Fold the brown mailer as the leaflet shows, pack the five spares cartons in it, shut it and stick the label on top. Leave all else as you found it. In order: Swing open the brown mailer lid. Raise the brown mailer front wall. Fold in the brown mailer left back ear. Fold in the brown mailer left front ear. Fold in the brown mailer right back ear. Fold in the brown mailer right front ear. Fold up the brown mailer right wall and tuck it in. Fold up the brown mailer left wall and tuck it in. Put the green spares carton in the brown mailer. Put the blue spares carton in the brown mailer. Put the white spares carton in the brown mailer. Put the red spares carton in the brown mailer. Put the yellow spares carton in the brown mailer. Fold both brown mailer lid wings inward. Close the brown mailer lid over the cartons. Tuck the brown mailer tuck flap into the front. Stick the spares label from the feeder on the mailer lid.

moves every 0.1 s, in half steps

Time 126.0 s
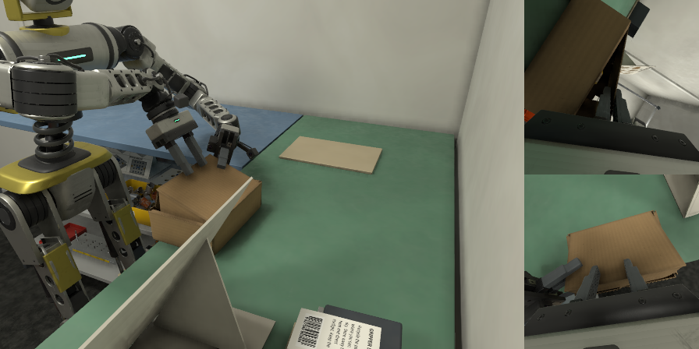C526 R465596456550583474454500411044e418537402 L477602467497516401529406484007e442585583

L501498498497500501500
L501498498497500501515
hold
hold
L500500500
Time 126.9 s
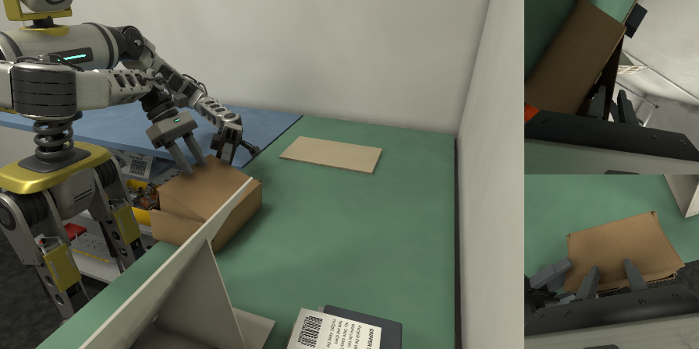C526 R465596456550583474454500411044e418537402 L480601472497515401529405485022e440585585

R493520503502496501500 L543484586e463504518
R492528502500496500500 L530486562e478498514
R492532502 L512494528
R492532504
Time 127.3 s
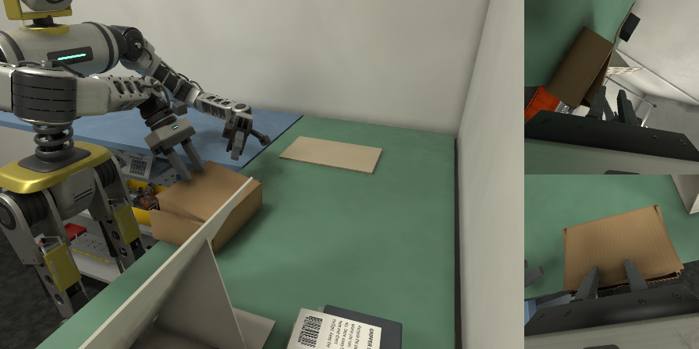C526 R464601456551583475456500410044e418540402 L486598485497515401529405485022e434585588

R495530504
R495526504
R496522502
R499516502
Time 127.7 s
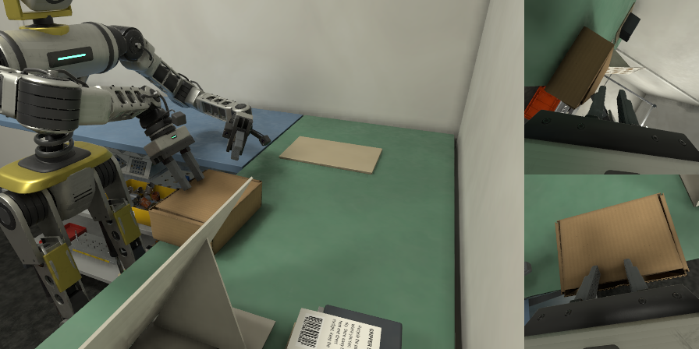C526 R463607457551583475456500410044e418543402 L486598485497515401529406485022e434585588

R500510500
hold
hold
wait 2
L502502501
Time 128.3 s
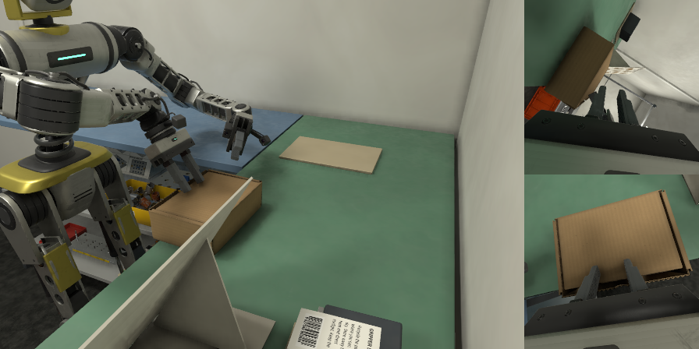C526 R463608457551583475456500410044e418544403 L486598485497515401529405485022e434585588

hold
hold
R499468487506508502486 L521496473502490501508
R499440473514518505500 L545494446505480503500
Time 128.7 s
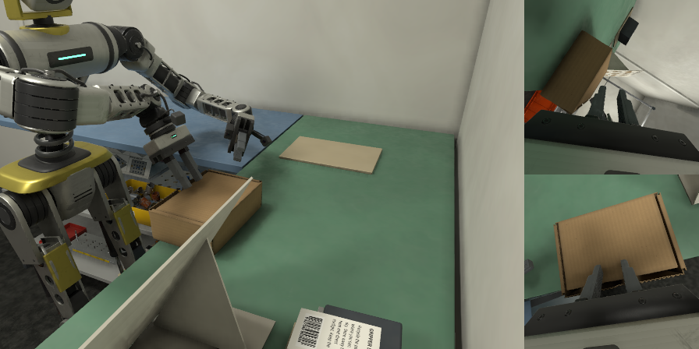C526 R462603455549584476453502412030e418543401 L489598481502516401530406486030e435586587

R499448456528536509500 L561492426508472506500
R498476447537548513500 L567494420510468507500e569482463
R498492450535546512500 L562492431508470506500e569472467
R498496460528538509500 L552492446507474505500e561468472
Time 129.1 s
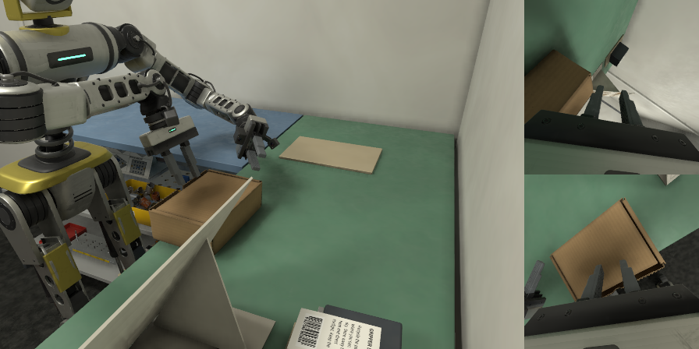C526 R462598445535592484427516433030e410542391 L502597466521522405537408487030e448583579

R498496467524532507500 L546494454507476505500e554468471
R498496467524532507500 L543496455507476505500e542484461
R499496463525534510500 L545494453507476505500e518522442
R498496460526536511500 L547494452507474505500e497552423
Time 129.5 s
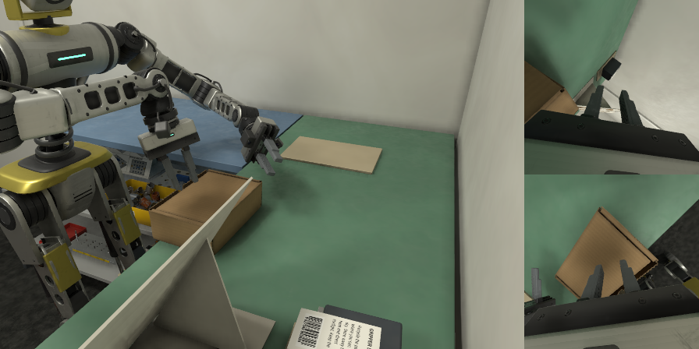C526 R462597438526596494412521457030e404544385 L511595456536527411542410490030e457582570

R498496460528536509500 L552496453508472506500e491558411
R499494453534544511500 L556494451508470506500e492548399
R501492442541554514500 L561492447508466506500
R503488436546560515500 L553494451508466506500
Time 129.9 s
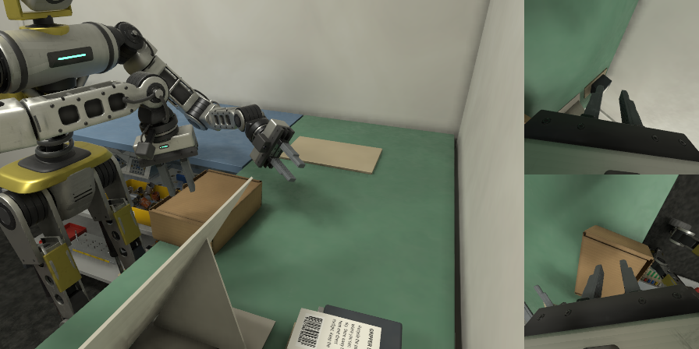C526 R462596428519598510403520490030e395547378 L522594446551533420547412494030e455592549

R503488436546560515500 L543496459508472506500
R502488438545560516500 L528498478505482503500
R503488439545558516500 L512498494
R502490458529540510500 L502500501
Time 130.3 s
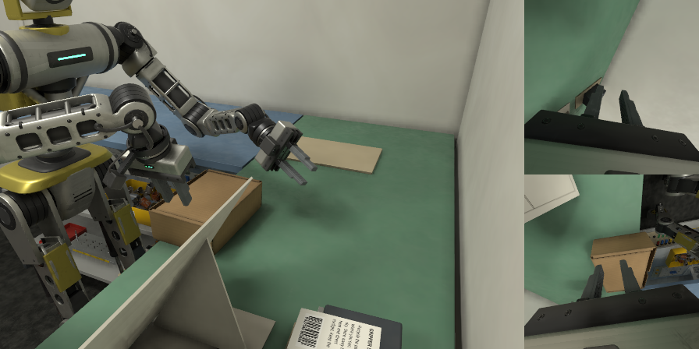C526 R462593413518591536409501541030e385550373 L528593440560537429550413498030e455593537

R503496482512516504500
R501500498
hold
hold
B503500493
